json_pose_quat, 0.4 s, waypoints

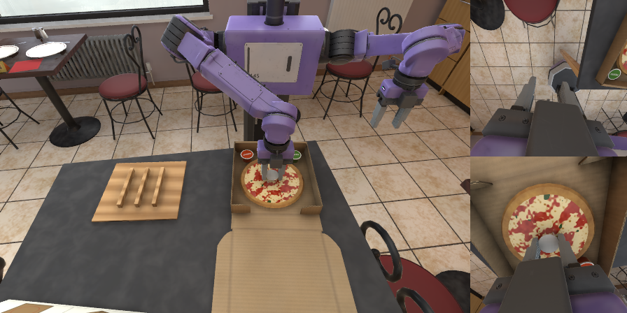R 513 4 887, 0 0 -100, 4 -100 0, 38. L 404 320 1012, 1 0 -100, 0 -100 0, 50. Base. Camera 988 -57 1455, -69 -7 -72, -8 100 -3
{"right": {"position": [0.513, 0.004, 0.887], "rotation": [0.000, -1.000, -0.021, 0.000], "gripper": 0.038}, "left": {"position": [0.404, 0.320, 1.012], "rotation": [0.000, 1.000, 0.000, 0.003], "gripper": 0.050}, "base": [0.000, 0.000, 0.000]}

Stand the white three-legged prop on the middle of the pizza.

{"right": {"position": [0.513, 0.004, 0.890], "gripper": 0.050}, "left": {"position": [0.451, 0.301, 1.002], "rotation": [0.045, 0.998, 0.030, 0.012], "gripper": 0.010}}
